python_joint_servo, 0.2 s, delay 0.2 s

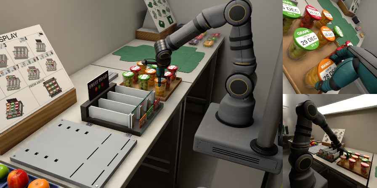R joints 3 4 6 125 -48 53 108, 416 -83 876, 0 0 -100, 27 -96 0, 47, tips 13 7 105, 18 66 105, 3 67 105. Torso joints 456. Base. Camera 8 1035 1401, 37 -82 -45, -91 -42 2
arm.servo_j([0.055, 0.077, 0.105, 2.182, -0.843, 0.917, 1.886])
arm.gripper.move(0.047)
arm.move_thumb(0.013, 0.007, 0.105)
arm.move_index(0.018, 0.066, 0.105)
arm.move_middle(0.003, 0.067, 0.105)
torso.move(0.456)
base.move(0.000, 0.000, 0.000)

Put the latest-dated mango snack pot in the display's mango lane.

arm.servo_j([0.031, 0.003, 0.133, 2.054, -0.735, 1.083, 1.743])
arm.gripper.move(0.032)
arm.move_thumb(0.014, 0.025, 0.103)
arm.move_index(0.017, 0.052, 0.103)
arm.move_middle(0.003, 0.057, 0.103)
